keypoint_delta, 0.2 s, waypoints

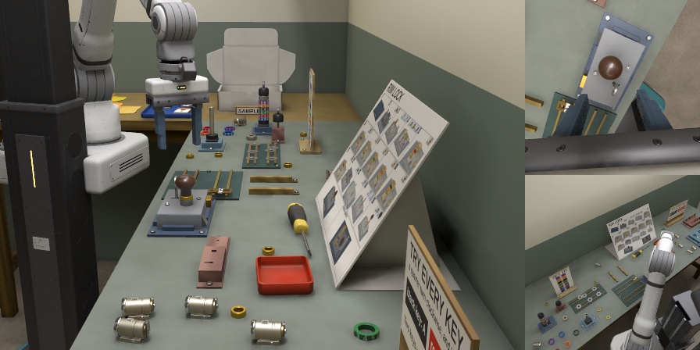R -161 290 1182, 0 100 0, -89 0 -46, 60. Base. Camera 452, 0 29 96, 100 0 0

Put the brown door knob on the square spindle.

R483480528499500503499501502
